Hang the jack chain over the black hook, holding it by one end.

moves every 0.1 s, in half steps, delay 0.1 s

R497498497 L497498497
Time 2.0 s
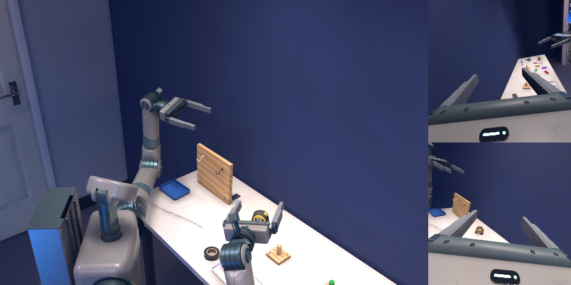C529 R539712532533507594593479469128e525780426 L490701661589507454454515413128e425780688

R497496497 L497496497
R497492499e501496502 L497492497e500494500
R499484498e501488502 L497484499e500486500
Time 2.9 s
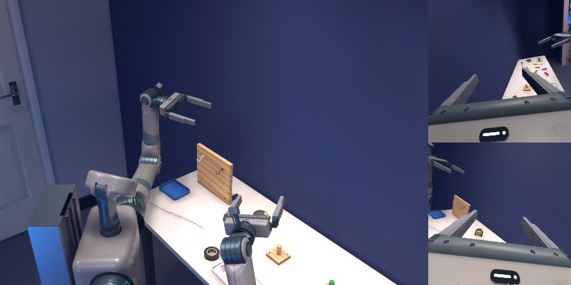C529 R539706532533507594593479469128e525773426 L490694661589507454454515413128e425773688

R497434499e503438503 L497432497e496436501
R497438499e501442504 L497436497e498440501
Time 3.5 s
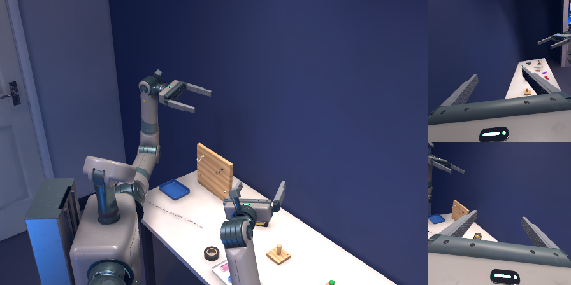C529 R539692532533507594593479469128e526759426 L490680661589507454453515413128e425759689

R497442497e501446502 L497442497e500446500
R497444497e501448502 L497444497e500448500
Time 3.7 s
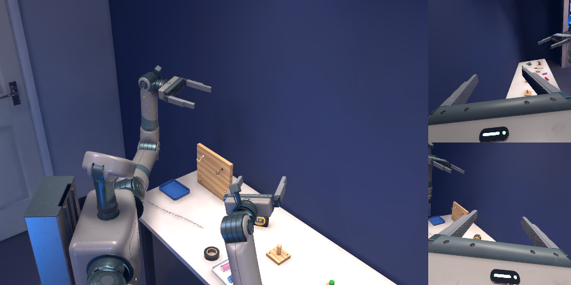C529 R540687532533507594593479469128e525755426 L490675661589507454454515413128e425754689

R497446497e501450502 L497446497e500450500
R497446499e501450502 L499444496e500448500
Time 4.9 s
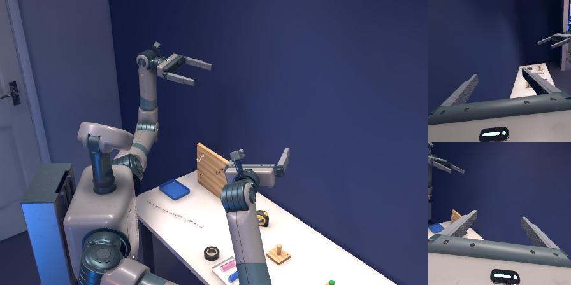C529 R540662532533507594593479469128e526730426 L490650661589507454454515413128e425730689

R497446497e500450500 L497446497e500450500
R499446496e501450502 L499444496e500448500
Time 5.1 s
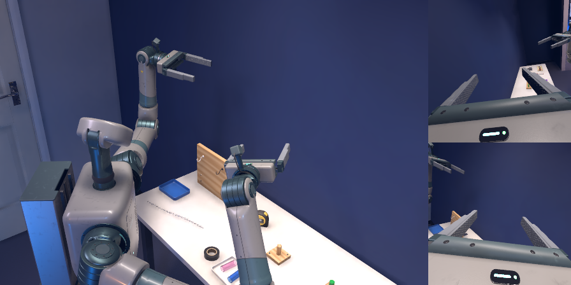C529 R539658532533507594593479469128e526726426 L490647661589507454453515413128e425726689

R497448497e501452502 L499446496e500450500
R497448497e501452502 L497446497e500450500
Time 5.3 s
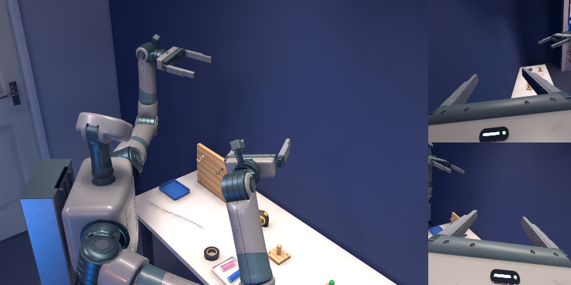C529 R539654532533507594593479469128e526722426 L490643661589507454454515413128e425722689

R497450499e501454502 L497450497e502454499
R497448499e501452502 L497448497e500452500
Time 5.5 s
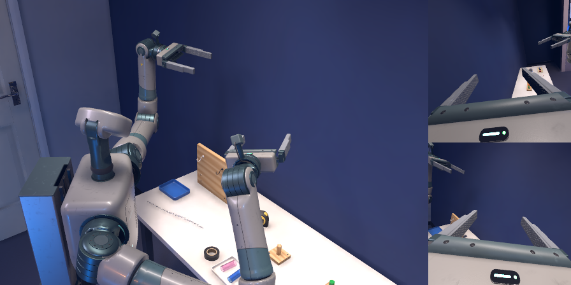C529 R539651532533507594593479469128e526718426 L490639661589507454454515413128e425718689

R497448497e501452502 L497448497e500452500
R497450497e500454500 L497450497e500454500
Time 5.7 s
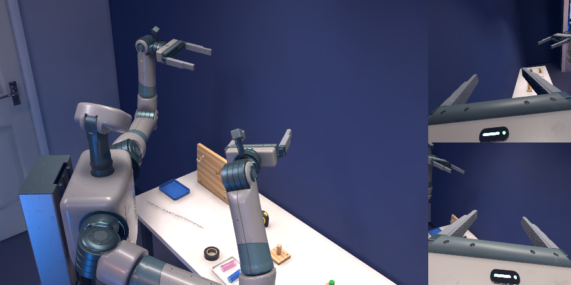C529 R539647532533507594593479469128e526714426 L490635661589507454454515413128e425714689

R497450497e500454500 L497450497e500454500
R499450496e500454500 L497450497e500454500
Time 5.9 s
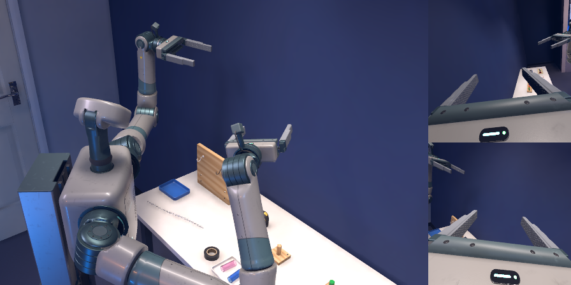C529 R539643532533507594593479469128e526711426 L490631661589507454454515413128e425710689

R499450496e501454502 L497450497e500452500
R497454497e499458503 L497452497e502456499
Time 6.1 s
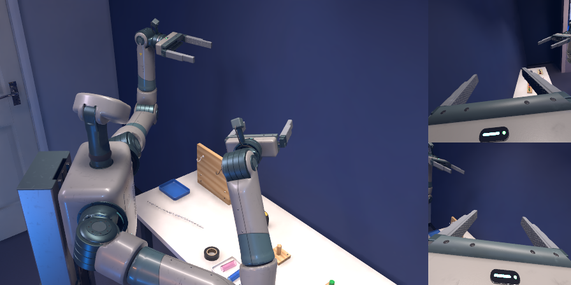C529 R539639532533507594593479469128e526707426 L490628661589507454454515413128e425707689

R497446497e501450502 L497446497e500448500
R497448497e501452502 L497446497e502450499
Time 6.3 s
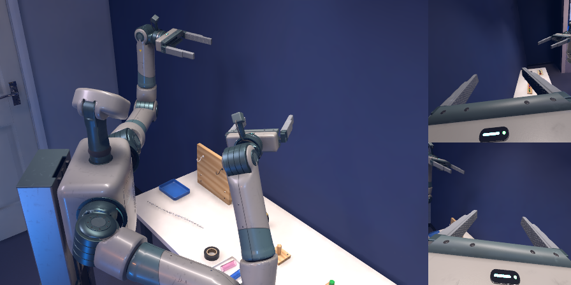C529 R540636532533507594593479469128e526703426 L490624661589507454454515413128e425703689

R497446497e501450502 L497446497e500450500
R497448497e501452502 L497446497e500450500
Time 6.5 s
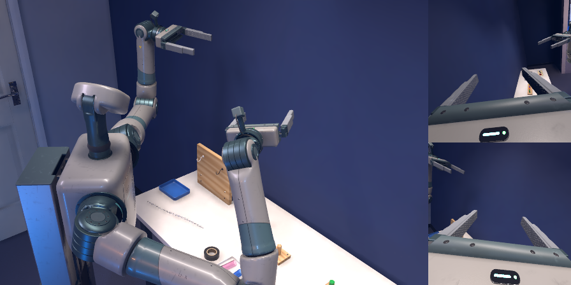C529 R540632532533507594593479469128e526699426 L490620661589507454454515413128e425699689

R497448497e501452502 L497448497e500452500
R497450497e501454502 L497448497e500452500
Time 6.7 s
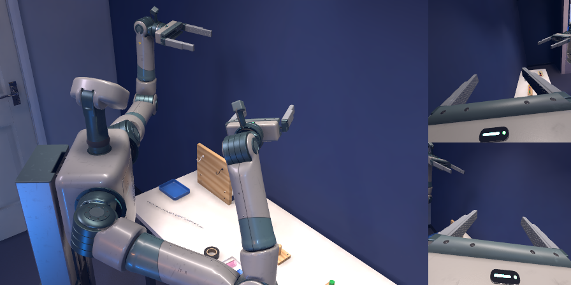C529 R540628532533507594593479469128e526696426 L490616661589507454454515413128e425695689

R497452497e500456500 L497452497e502454499
R497450497e500454500 L497450497e502454499
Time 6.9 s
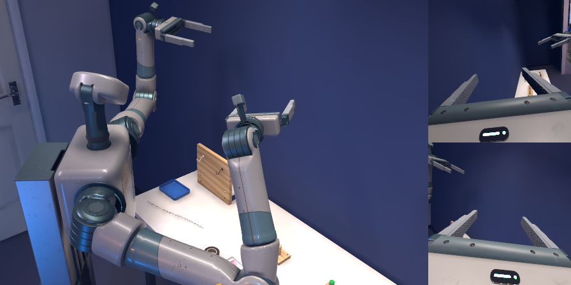C529 R540624532533507594593479469128e526692426 L490612661589507454454515413128e425691689

R497450497e498454501 L497450497e502454499
R497452497e498456501 L497452497e504456499
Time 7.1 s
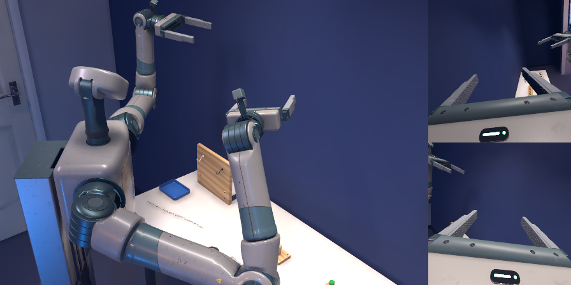C529 R540620532533507594593479469128e526688426 L490609661589507454454515413128e425688689

R497458497e498462501 L497458497e505462496
R497468497e498470501 L499466496e506468498
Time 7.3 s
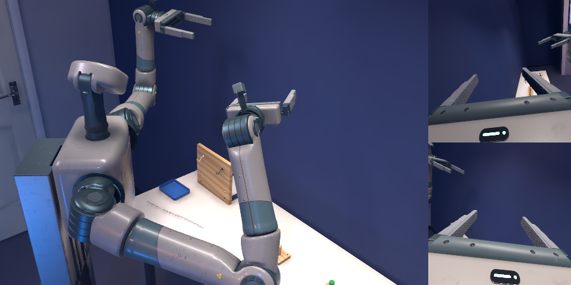C529 R540617532533507594593479469128e525684426 L490605661589507454454515413128e425684689

R499476496 L499476496
hold
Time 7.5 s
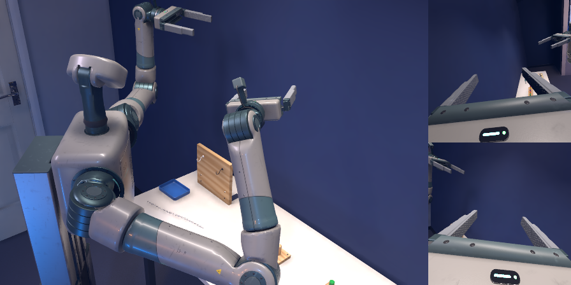C529 R539614532533507594593479469128e525682426 L490602661589507454454515413128e425681688

hold
hold
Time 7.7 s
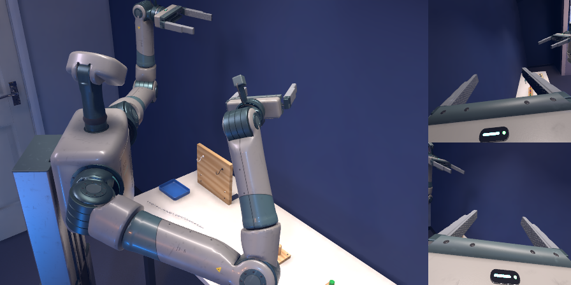C529 R540613532533507594593479469128e525680426 L490601661589507454454515413128e426680688

hold
hold
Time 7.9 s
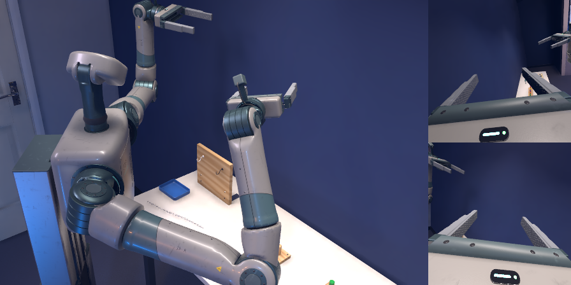C529 R540612532533507594593479469128e525680426 L490601661589507454454515413128e425680688

L496508493501500502500
L496526489501498504494
R497498497 L498560482503498509500
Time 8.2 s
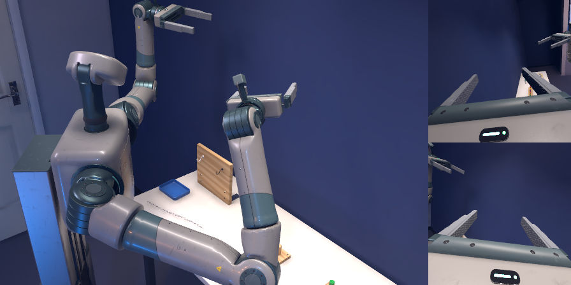C529 R540612532533507594593479469128e525680426 L490601661589507454454515413128e425680688

L497590473505496515493
L497618467505494520500
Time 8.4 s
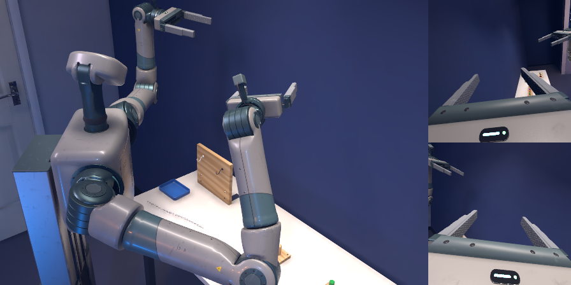C529 R540612532533507594593479469128e525680426 L490606659589510455454514412116e426682688

L496636463506494523495
L496646463506494525500
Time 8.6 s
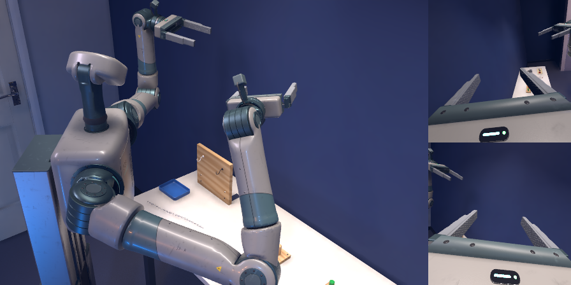C529 R540612532533507594593479469128e525680426 L490615657589515457455513412111e428688687

L496648463506494525494e492592469
L496650463507494527500e464590468
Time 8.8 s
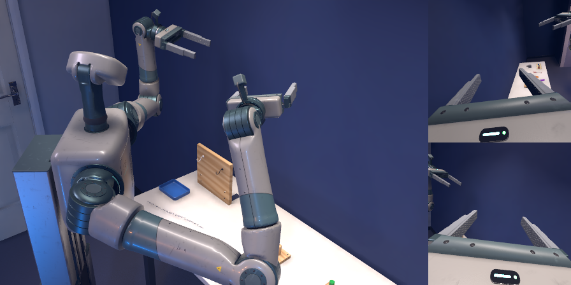C529 R540612532533507594593479469128e525680426 L490627655589521458456512411105e430695685

L495652466507494527495e433588466
L494652470507494527500e414584464
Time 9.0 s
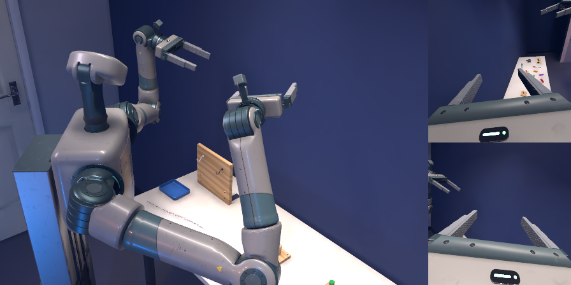C529 R540612532533507594593479469128e525680426 L490639652588527461457510410100e429702682

L496654476507494527494e408580459
L499654485507494527500e402574455
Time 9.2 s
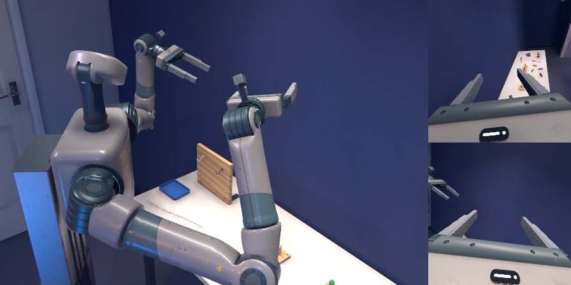C529 R540612532533507594593479469128e525680426 L490651650586534463458509410094e423709679

L502654493507492527495e406568452
L504654507507492527500e419566449
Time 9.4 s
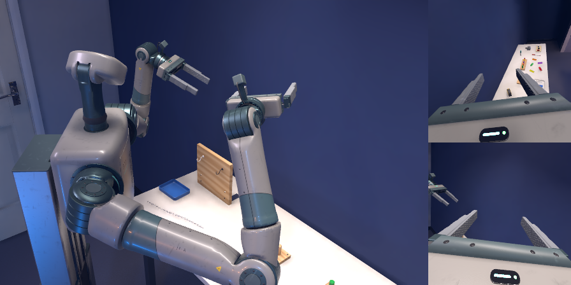C529 R539612532533507594593479469128e525680426 L490663649584541465459507409089e415716676

L507652515507492527495e424558450
L508652518506494525500e434556448
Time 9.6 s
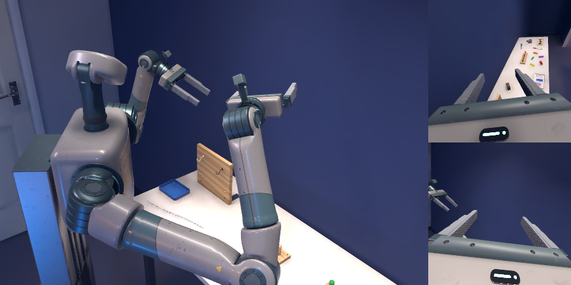C529 R540612532533507594593479469128e525680426 L491675649582547467460506408084e408721672

L508652518506494525495
L508652512506494525500
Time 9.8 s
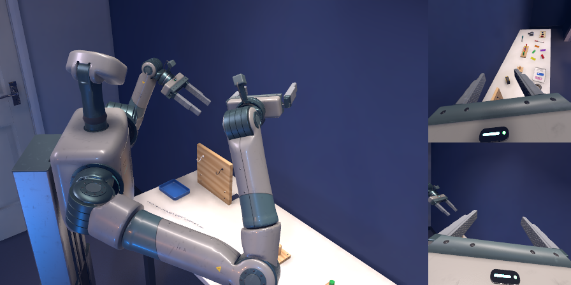C529 R540612532533507594593479469128e525680426 L492687651579553470461505408079e403726668

L509652508506492523495
L510652499506492523500
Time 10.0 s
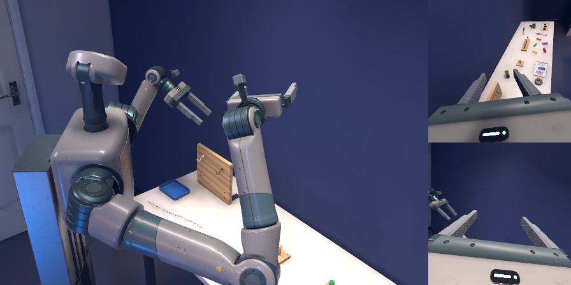C529 R540612532533507594593479469128e525680426 L493699652576559472462504407074e399730664

L511652494505494521496
L508652487507494521500
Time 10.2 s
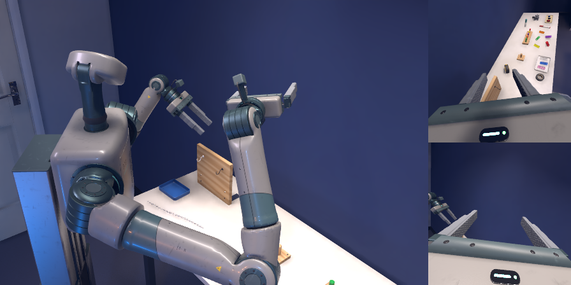C529 R540612532533507594593479469128e525680426 L494711653573563474464503407070e396735659

L508650480507494521495
L506650473507494521500
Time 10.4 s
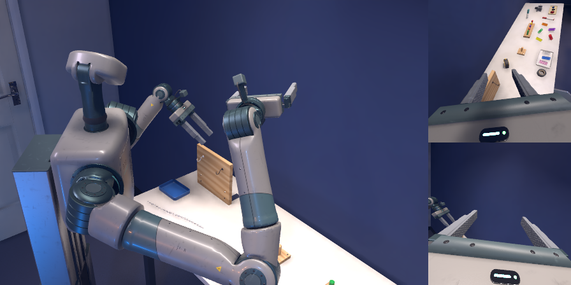C529 R540612532533507594593479469128e525680426 L495723652569568476465502406065e394738654

L503646465505494521496
L500646456505494521500
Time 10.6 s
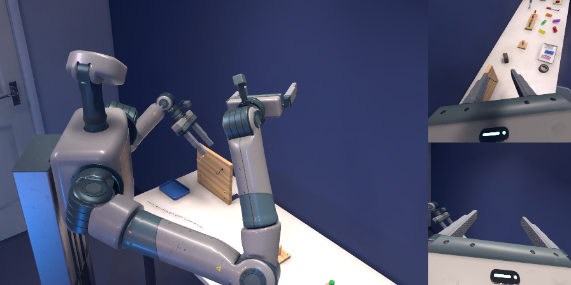C529 R540612532533507594593479469128e525680426 L496734650566572478467502406061e391742649

L498642450505494521495e481542432
L493638441507494521500e484542427
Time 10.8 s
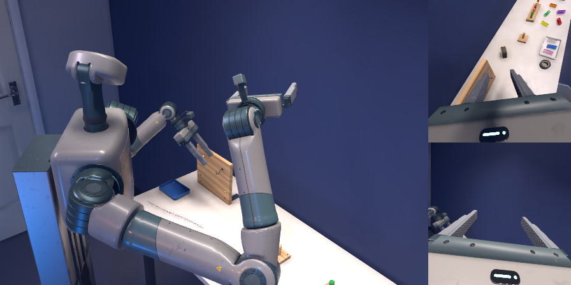C529 R540612532533507594593479469128e525680426 L496746647562576480468501405056e389745644

L488634434507494521495
L483630425507494521500
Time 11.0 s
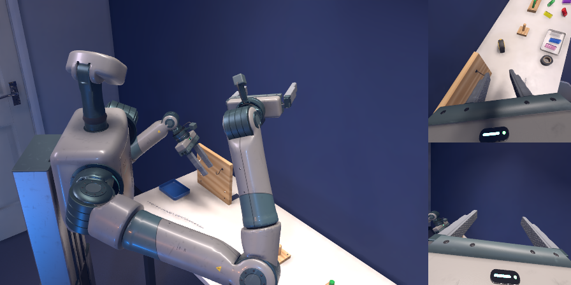C529 R540612532533507594593479469128e525680426 L496757643558580482469501405051e388748639

L477626419505492521495
L468618412506492523500
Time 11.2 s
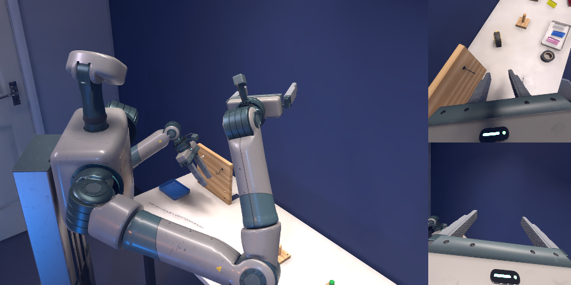C529 R540612532533507594593479469128e525680426 L495767637554583484471501404046e386751633

L462610405506492523495
L458598402506494523500e487530418
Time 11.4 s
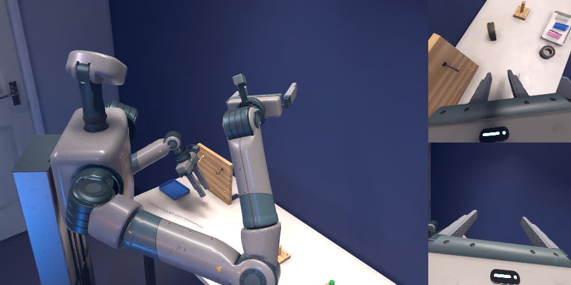C529 R540612532533507594593479469128e525680426 L492777630549586487473500404041e384754627

L458586407506494523500
L464566424504496518500
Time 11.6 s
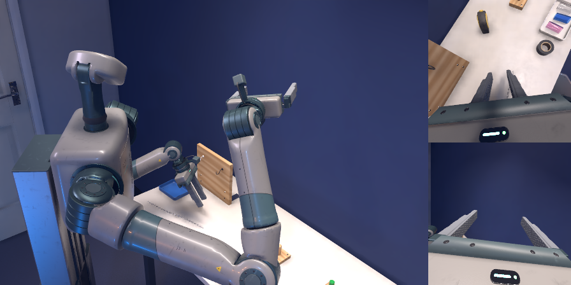C529 R540612532533507594593479469128e525680426 L489785623543589489475500403041e382756621

L473546444503496514500
L483526468
